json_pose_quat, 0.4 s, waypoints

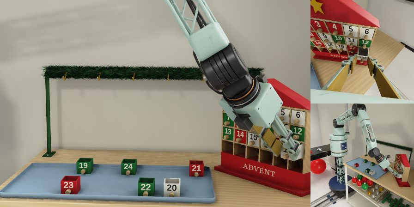R 1093 -79 134, 54 49 -69, 67 -75 0, 43. Base. Camera 796 -1362 448, -4 99 -15, 100 4 1
{"arm": {"position": [1.093, -0.079, 0.134], "rotation": [0.142, -0.858, -0.327, -0.371], "gripper": 0.043}, "base": [0.000, 0.000, 0.000]}

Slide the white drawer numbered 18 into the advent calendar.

{"arm": {"position": [1.111, -0.065, 0.138], "rotation": [0.127, -0.872, -0.328, -0.340], "gripper": 0.034}}
